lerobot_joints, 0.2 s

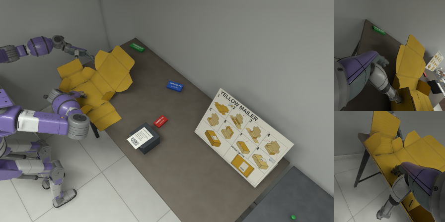R joints 93 39 -103 128 23 -68 75, 392 -26 813, -1 -2 -100, 88 48 -2, 96, tips 15 -20 118, 22 114 119, 4 116 120, -13 115 117. L joints 68 42 -42 63 119 -54 14, 599 179 884, -16 -94 -31, -95 6 30, 96, tips 16 13 123, 21 -106 124, 4 -106 126, -13 -107 122. Torso joints 421. Base. Camera 206 -1082 2026, 38 45 -81, 76 -65 0
{"right_j1.pos": 93.1, "right_j2.pos": 39.3, "right_j3.pos": -103.0, "right_j4.pos": 127.6, "right_j5.pos": 22.5, "right_j6.pos": -67.7, "right_j7.pos": 74.8, "right_grip.pos": 100, "right_thumb_x.pos": 15.0, "right_thumb_y.pos": -20.2, "right_thumb_z.pos": 118.4, "right_index_x.pos": 21.6, "right_index_y.pos": 114.3, "right_index_z.pos": 119.5, "right_middle_x.pos": 3.7, "right_middle_y.pos": 116.1, "right_middle_z.pos": 120.3, "right_ring_x.pos": -12.7, "right_ring_y.pos": 114.8, "right_ring_z.pos": 117.4, "left_j1.pos": 67.8, "left_j2.pos": 42.1, "left_j3.pos": -42.1, "left_j4.pos": 62.7, "left_j5.pos": 118.8, "left_j6.pos": -53.5, "left_j7.pos": 14.0, "left_grip.pos": 100, "left_thumb_x.pos": 16.4, "left_thumb_y.pos": 12.8, "left_thumb_z.pos": 122.8, "left_index_x.pos": 20.9, "left_index_y.pos": -105.8, "left_index_z.pos": 124.1, "left_middle_x.pos": 4.2, "left_middle_y.pos": -106.5, "left_middle_z.pos": 125.5, "left_ring_x.pos": -12.5, "left_ring_y.pos": -106.5, "left_ring_z.pos": 121.6, "t1.pos": 421.5, "forward.pos": 0.0, "left.pos": 0.0, "turn_left.pos": 0.0}

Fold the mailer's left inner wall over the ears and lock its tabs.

{"right_j1.pos": 99.0, "right_j2.pos": 40.2, "right_j3.pos": -105.6, "right_j4.pos": 123.3, "right_j5.pos": 36.8, "right_j6.pos": -59.7, "right_j7.pos": 62.7, "right_grip.pos": 100, "right_thumb_x.pos": 15.0, "right_thumb_y.pos": -19.6, "right_thumb_z.pos": 118.8, "right_index_x.pos": 21.9, "right_index_y.pos": 113.9, "right_index_z.pos": 119.1, "right_middle_x.pos": 2.7, "right_middle_y.pos": 104.6, "right_middle_z.pos": 124.6, "right_ring_x.pos": -12.6, "right_ring_y.pos": 114.8, "right_ring_z.pos": 117.4, "left_j1.pos": 71.0, "left_j2.pos": 38.9, "left_j3.pos": -42.8, "left_j4.pos": 57.6, "left_j5.pos": 119.1, "left_j6.pos": -58.6, "left_j7.pos": 11.5, "left_grip.pos": 100, "left_thumb_x.pos": 16.2, "left_thumb_y.pos": 11.6, "left_thumb_z.pos": 122.9, "left_index_x.pos": 20.9, "left_index_y.pos": -105.1, "left_index_z.pos": 124.7, "left_middle_x.pos": 4.3, "left_middle_y.pos": -105.8, "left_middle_z.pos": 125.5, "left_ring_x.pos": -12.5, "left_ring_y.pos": -106.4, "left_ring_z.pos": 121.6, "t1.pos": 420.3, "forward.pos": 0.1, "left.pos": -0.1, "turn_left.pos": 0.0}
